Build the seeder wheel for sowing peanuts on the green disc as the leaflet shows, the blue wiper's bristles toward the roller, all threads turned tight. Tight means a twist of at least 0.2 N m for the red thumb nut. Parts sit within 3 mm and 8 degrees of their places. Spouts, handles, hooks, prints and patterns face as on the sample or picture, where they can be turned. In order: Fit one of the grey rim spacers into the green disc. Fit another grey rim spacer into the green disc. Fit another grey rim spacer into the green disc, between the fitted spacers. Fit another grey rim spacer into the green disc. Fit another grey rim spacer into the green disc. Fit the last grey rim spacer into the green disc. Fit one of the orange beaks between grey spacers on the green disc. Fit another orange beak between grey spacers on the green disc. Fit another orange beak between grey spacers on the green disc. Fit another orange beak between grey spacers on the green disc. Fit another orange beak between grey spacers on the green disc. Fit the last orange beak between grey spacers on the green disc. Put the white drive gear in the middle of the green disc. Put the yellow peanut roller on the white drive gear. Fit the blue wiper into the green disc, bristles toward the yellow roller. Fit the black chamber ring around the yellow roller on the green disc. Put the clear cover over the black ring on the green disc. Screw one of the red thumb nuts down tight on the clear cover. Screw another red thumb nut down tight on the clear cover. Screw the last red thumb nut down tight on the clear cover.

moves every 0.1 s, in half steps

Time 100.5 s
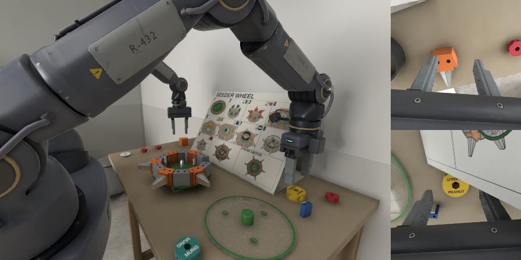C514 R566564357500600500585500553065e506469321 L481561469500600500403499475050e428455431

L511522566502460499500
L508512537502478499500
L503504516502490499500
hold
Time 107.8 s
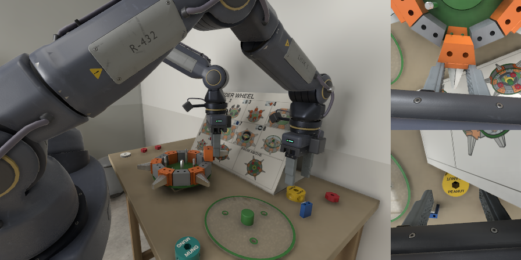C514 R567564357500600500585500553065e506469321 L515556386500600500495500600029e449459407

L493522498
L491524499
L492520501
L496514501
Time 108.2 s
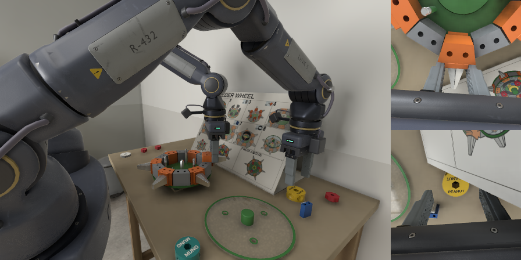C514 R567564357500600500585500553065e506469321 L514561386500600500495500600029e451460408

L498512501
L498514501
L498516501
L498516501
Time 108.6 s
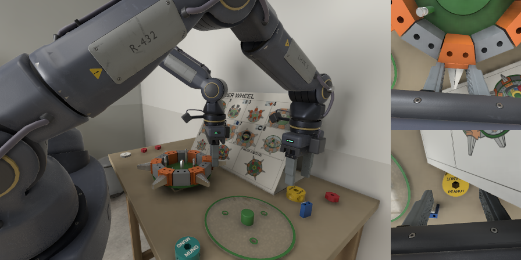C514 R567564357500600500585500553065e506469321 L514564386500600500495500600029e452462408

L497508499
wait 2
L498500501500500500510
L498500501500500500507
hold
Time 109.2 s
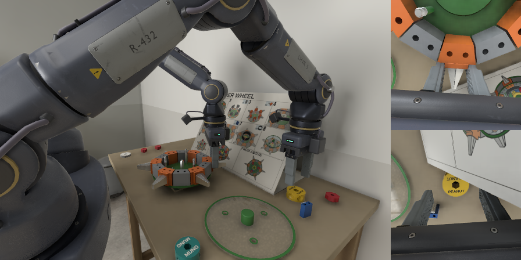C514 R567564357500600500585500553065e506469321 L514565386500600500495500600029e453462408

hold
hold
hold
L497496499
L497494499
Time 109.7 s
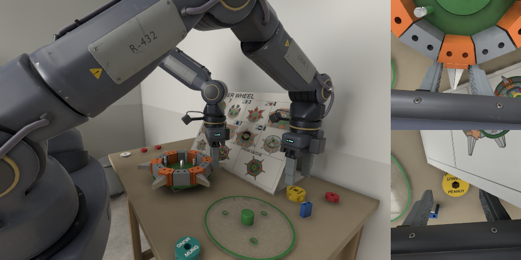C514 R567564357500600500585500553065e506469321 L514565386500600500495500600036e453462408

L497484499
L498472501
L498460501
L496452501
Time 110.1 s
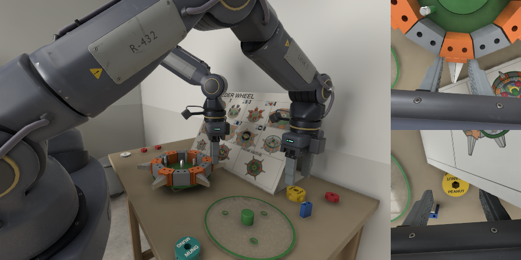C514 R567564357500600500585500553065e506469321 L514560386500600500495500600036e451460408

L489452506
L475458512
L451470524
L426484538
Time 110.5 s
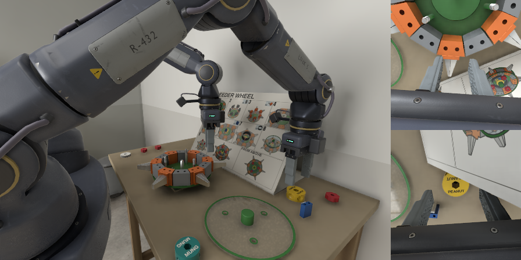C514 R567564357500600500585500553065e506469321 L509551389500600500495500600036e444454410

L407494551500498500500
L396498556
L391498558500498500500
L385498560501496502500
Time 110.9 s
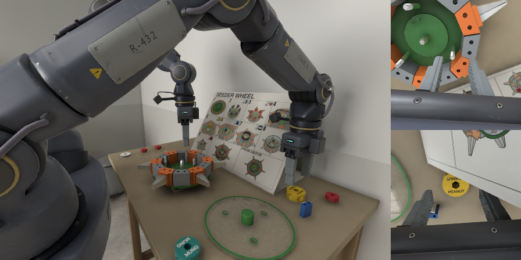C514 R567564357500600500585500553065e506470321 L488551401501600500494500600036e426446417

L385500560501496502528
L387500559
L389500559500498500500
L387504559
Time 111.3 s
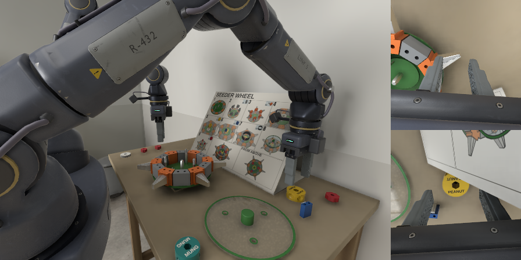C514 R566564357500600500585500553065e506470321 L465551414501600500492500600037e406440420

L389512559501498502500
L391522558501496502500
L391532558
L388538557500498500500
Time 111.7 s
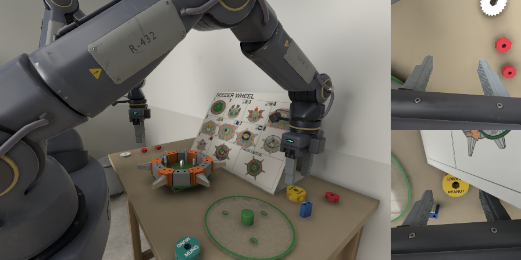C514 R566564357500600500585500553065e506470321 L441556427500600500490500599064e390438419

L399536551500498500500
L419530543
L444522528
L468512517
